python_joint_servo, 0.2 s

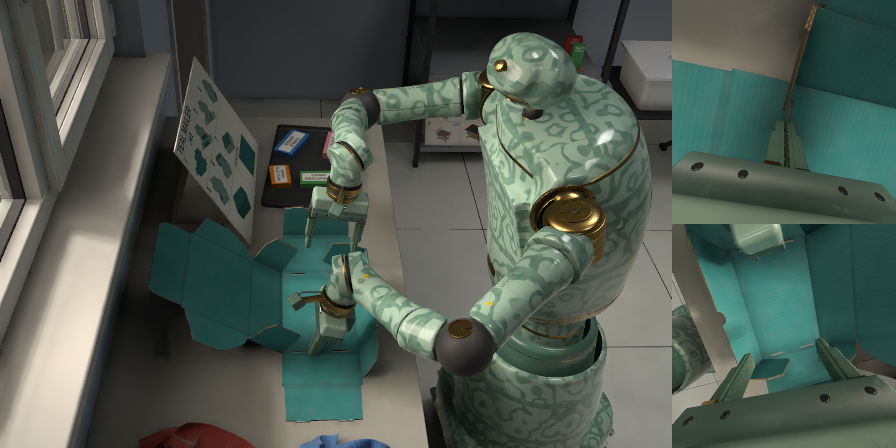R joints 96 12 -75 98 114 -121 37, 521 14 854, 15 8 -99, 99 -6 15, 85. L joints 93 45 -94 107 86 -86 89, 568 193 737, 29 -2 -96, -6 -100 1, 3. Torso joints 173. Base. Camera 688 1274 1941, -11 -77 -63, -99 11 4
right.servo_j([1.667, 0.205, -1.314, 1.708, 1.988, -2.120, 0.640])
right.gripper.move(0.085)
left.servo_j([1.629, 0.777, -1.639, 1.869, 1.504, -1.493, 1.561])
left.gripper.move(0.003)
torso.move(0.173)
base.move(0.000, 0.000, 0.000)

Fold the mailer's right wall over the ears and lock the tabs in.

right.servo_j([1.649, 0.074, -1.327, 1.437, 2.051, -2.170, 0.558])
left.servo_j([1.610, 0.771, -1.645, 1.849, 1.487, -1.473, 1.548])
left.gripper.move(0.005)
torso.move(0.172)
